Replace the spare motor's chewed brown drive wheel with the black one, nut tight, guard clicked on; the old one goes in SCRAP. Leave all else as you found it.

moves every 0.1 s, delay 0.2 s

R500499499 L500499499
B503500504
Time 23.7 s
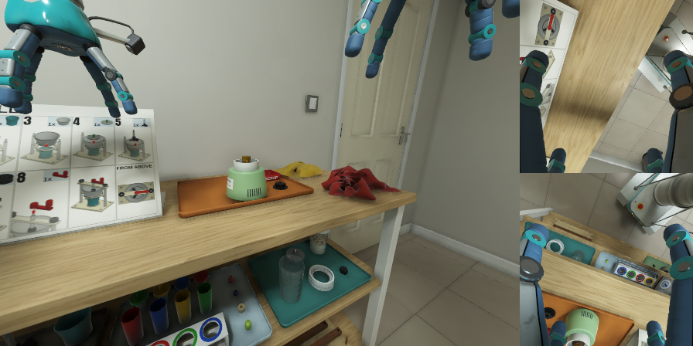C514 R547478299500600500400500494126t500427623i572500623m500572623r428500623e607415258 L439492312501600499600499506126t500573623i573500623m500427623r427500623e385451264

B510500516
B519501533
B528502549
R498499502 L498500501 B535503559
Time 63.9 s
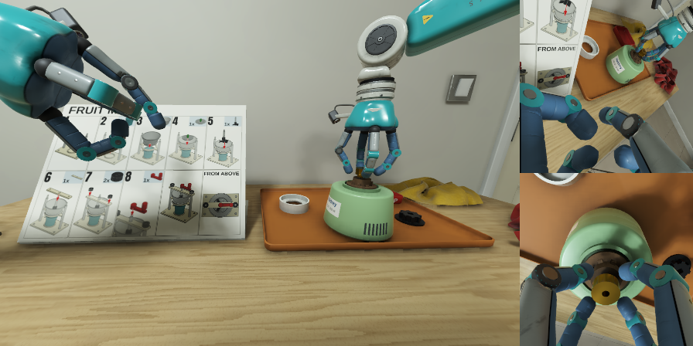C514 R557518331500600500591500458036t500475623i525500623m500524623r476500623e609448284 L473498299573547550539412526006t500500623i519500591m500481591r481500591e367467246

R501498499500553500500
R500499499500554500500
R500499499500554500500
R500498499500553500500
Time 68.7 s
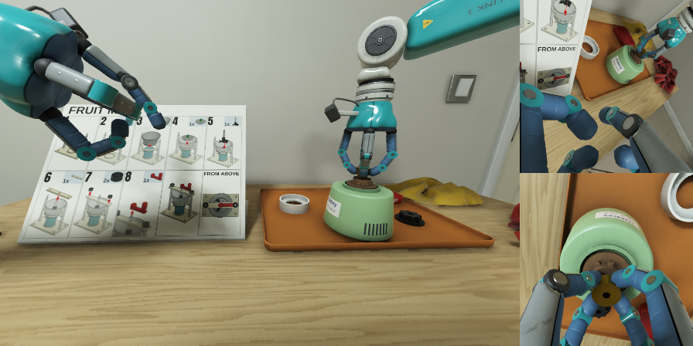C514 R557519331500600500539500592018t500485622i516500622m500516622r484500622e611454285 L473498299573547550539412526006t500500623i519500591m500481591r481500591e367467246

R501498499500448500500e502504500
R500498500500451500500
R500498500500469500500
hold
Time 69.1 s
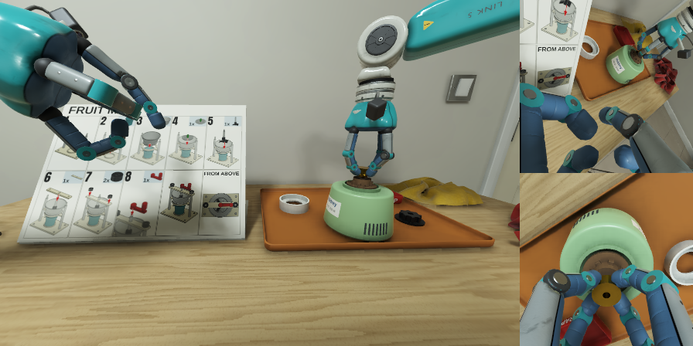C514 R557519331500600500455500589018t500485623i516500622m500516622r484500622e612457285 L473498299573547550539412526006t500500623i519500591m500481591r481500591e367467246

R500498499500498500500
hold
hold
R500498499500501500500t500516491i478500487m500477486r522500487
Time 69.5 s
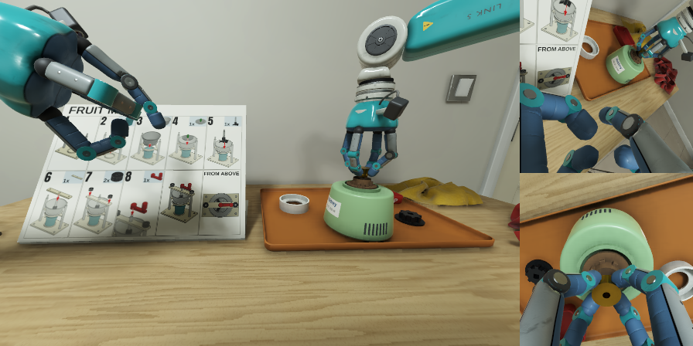C514 R557519331500600500446500584018t500485622i516500622m500516622r484500622e612457285 L473498299573547550539412526006t500500623i519500591m500481591r481500591e367467246

R500497500t500506497i492500496m500491496r508500496
R500497500500502500500t500499500i501500500m500501500r499500500
R500497499500507500500t500498500i502500500m500502500r498500500
R500498499500523500500t500497500i503500500m500503500r497500500
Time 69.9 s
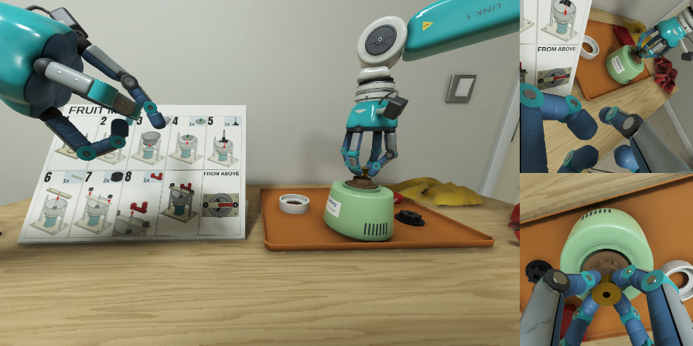C514 R557518331500600500447500585019t500484623i516500622m500516623r484500622e612457285 L473498299573547550539412526006t500500623i519500591m500481591r481500591e367467246

R500498499500540500500t500496500i503500500m500504500r496500500e499494499
R500499499500549500500t500493500i507500500m500507500r493500500
R500499499501551500500
R500499499500551500500i504500500m500504500
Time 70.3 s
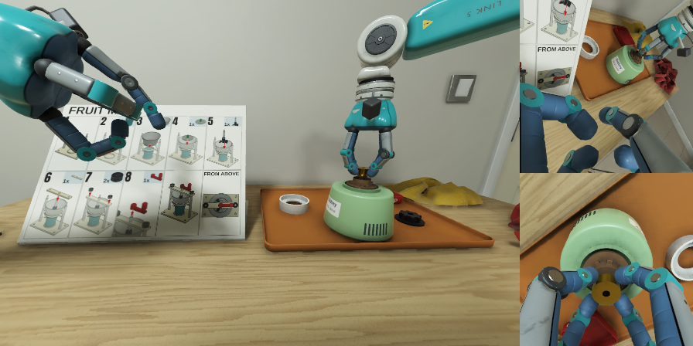C514 R557518331500600500487500599027t500480623i520500623m500520623r480500623e612456285 L473498299573547550539412526006t500500623i519500591m500481591r481500591e367468246

R501498499500551500500t500499500e498494499
R500499499500551500500
R500498499500550500500
R500499499500550500500e496493500
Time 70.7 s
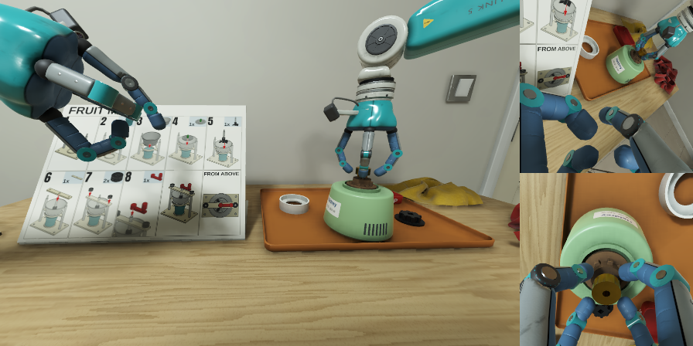C514 R557518331500600500567500574037t500475623i525500623m500525623r475500623e611453284 L473498299573547549539412526006t500500623i519500591m500481591r481500591e367467246

R500499499500551500500
R500498499500551500500
R500498499500551499500
R500498500500551499500e496492499
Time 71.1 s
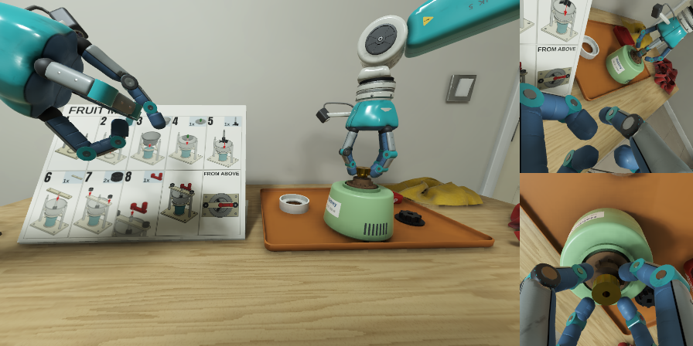C514 R557518331500600500600500508037t500475623i525500623m500525623r475500623e610451284 L473498299573547550539412526006t500500623i519500591m500481591r481500591e367467246

R500499499500550500500
R500499499500550500500
R500499499500551500500
R500498499500551500500e496491498
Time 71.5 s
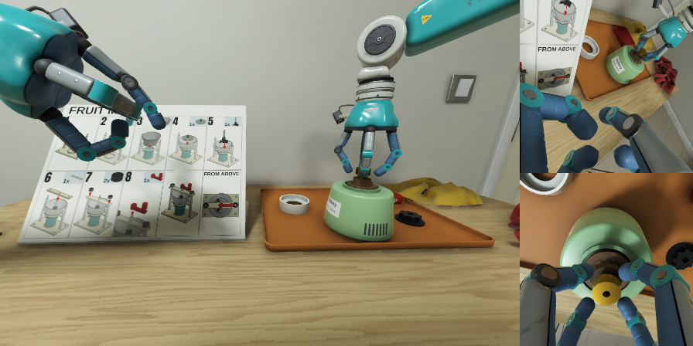C514 R557518331500600500578500437037t500475623i525500623m500525623r475500623e609448284 L473498299573547550539412526006t500500623i519500591m500481591r481500591e367467246

R500498499500551499500
R500498499500550499500
R501499500501550500500
R500499499501551500500
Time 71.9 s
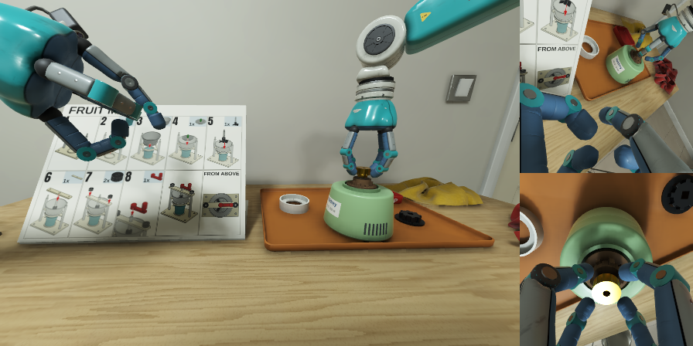C514 R557518331500600500522500402037t500475623i525500623m500525623r475500623e607445283 L473498299573547550539412526006t500500623i519500591m500481591r481500591e367467246

R500498499500547500500e494491499
R500498499500529500500
R500499499500511500500
R500500499
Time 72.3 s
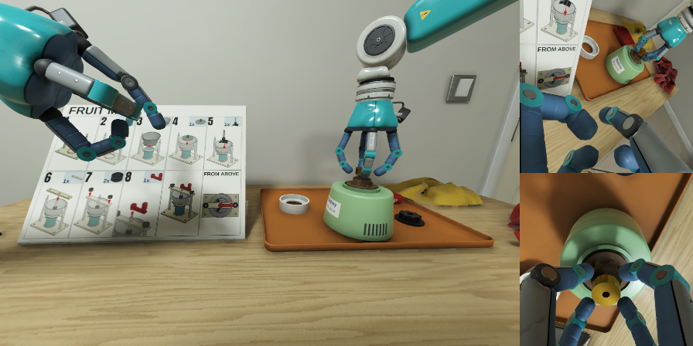C514 R557518331500600500454500411037t500475623i525500623m500525623r475500623e606442283 L473498299573547550539412526006t500500623i519500591m500481591r481500591e367468246

hold
R500498499t500504500i497500500m500496500r503500500
R500498499500499500500t500511500i489500500m500489500r511500500
hold
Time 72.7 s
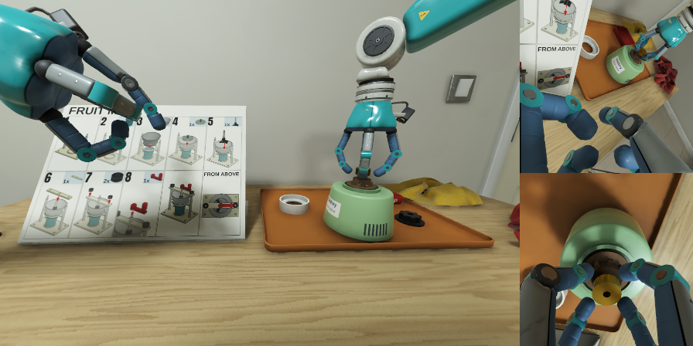C514 R557519331500600500450500413036t500475623i525500623m500525623r475500623e605442283 L473498299573547550539412526006t500500623i519500591m500481591r481500591e367468246

R500499499500499500500t500505500i496500500m500495500r509500500
R500499499500498500500r501500500
R500500499500495500500t500510495i487500494m500486493r511500494
R501501499500489500500t500518490i476500486m500476486r522500487
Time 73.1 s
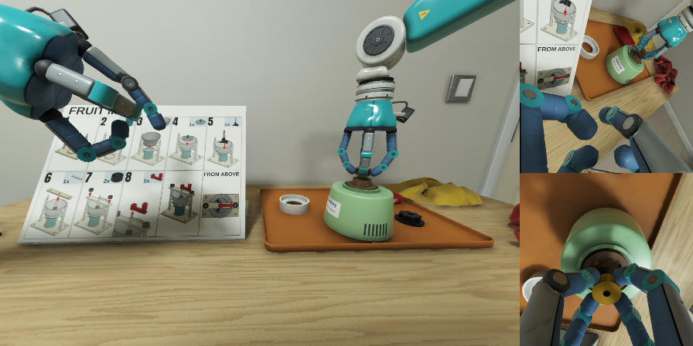C514 R557518331500600500451500413023t500482624i519500624m500519624r482500624e605442283 L473498299573547550539412526006t500500623i519500591m500481591r481500591e367468246

R501500499500472500500m500476486
R500499499500455500500t500516491i479500488
R500499499500447500500t500517490i477500486m500475485r523500486
R500499499500445500500
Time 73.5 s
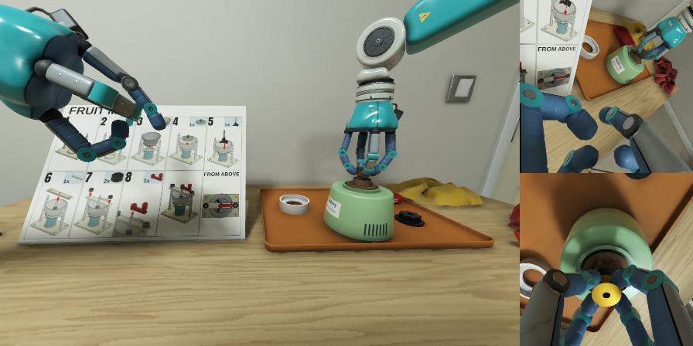C514 R557519331500600500480500402019t500484623i516500622m500517623r483500622e606443283 L473498299573547550539412526006t500500623i519500591m500481591r481500591e367468246

R500499499500445500500e504506500
R500499499500445501500t500518489i475500484m500474483r525500484
R500499499500445501500t500519488i474500483m500472482r526500483
R501499499500445500500t500520488i473500482m500471481r527500482
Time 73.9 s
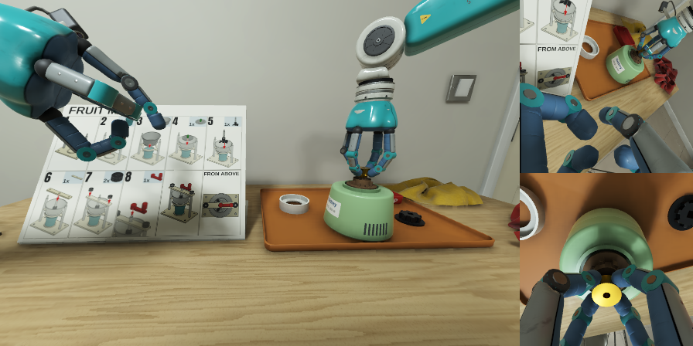C514 R557518331500600500558500419019t500484623i516500622m500516623r484500622e608446284 L473498299573547550539412526006t500500623i519500591m500481591r481500591e367467246

R501498499500444500500t500521487i472500481m500470480r528500481e503504500
R501498499500444500500
R501499499500445500500
R501499499500445500500
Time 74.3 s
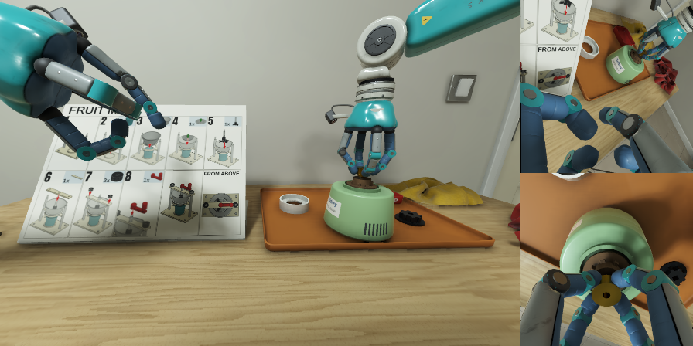C514 R557518331500600500599500489018t500484622i516500622m500516622r484500622e610450284 L473498299573547550539412526006t500500623i519500591m500481591r481500591e367467246

R501498499500445501500
R501498499500445501500e503505500
R501499500500445500500
R500498500500445500500
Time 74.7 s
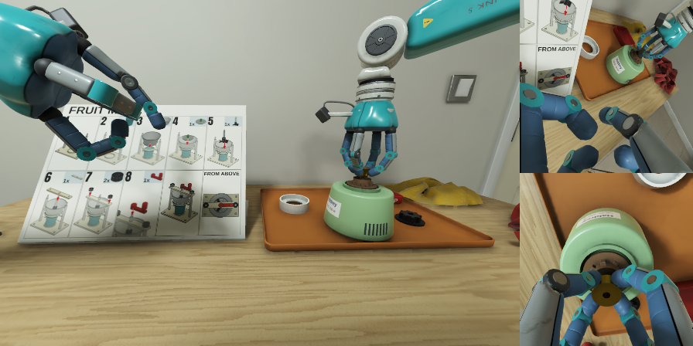C514 R557518331500600500569500573018t500484622i516500622m500516622r484500622e611453284 L473498299573547550539412526006t500500623i519500591m500481591r481500591e367467246

R500498500500445500500
R500499499500445500500e502504500
R500499499500445500500
R500498500500449501500
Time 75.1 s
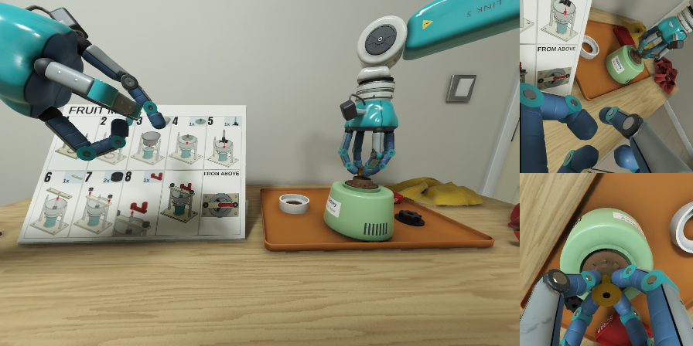C514 R557518331500600500493500600018t500485622i516500622m500516622r484500622e612456285 L473498299573547550539412526006t500500623i519500591m500481591r481500591e367467246

R500497500500467501500
R500495499501487500500
R500495499
R500497499500499500500
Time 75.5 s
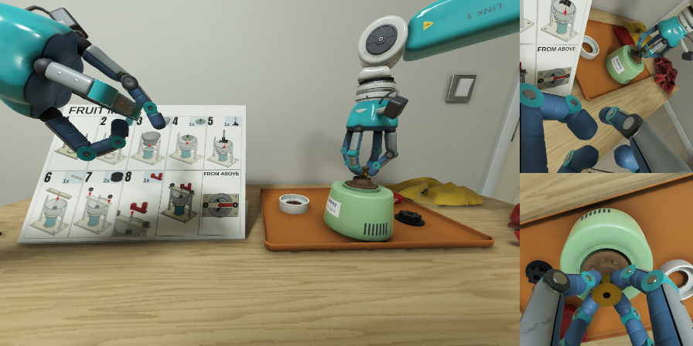C514 R557518331500600500446500584018t500485622i516500622m500516622r484500622e612458285 L473498299573547550539412526006t500500623i519500591m500481591r481500591e367467246

hold
hold
R497490499500501500500
R493483498
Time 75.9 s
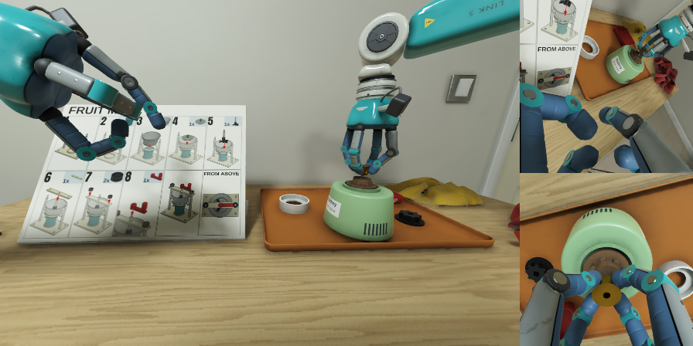C514 R557518331500600500444500583018t500485622i516500622m500516622r484500622e612457285 L473498299573547550539412526006t500500623i519500591m500481591r481500591e367467246

R483485497
R473492496e481493508
R462496495500501500500
R454499493
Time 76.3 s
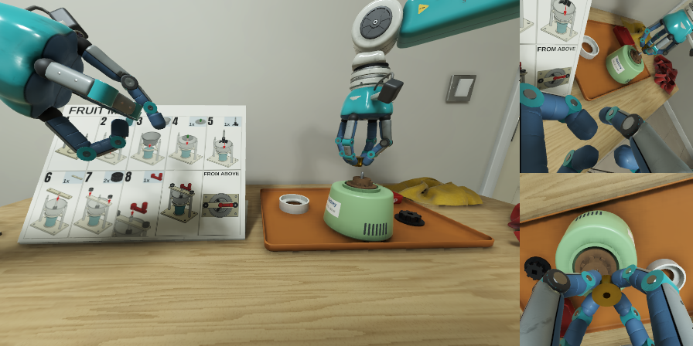C514 R551513330500600500445500583018t500485622i516500622m500516622r484500622e610455286 L473498299573547550539412526006t500500623i519500591m500481591r481500591e367467246

R454507493
R459516494500501500500
R468528495
R478539496
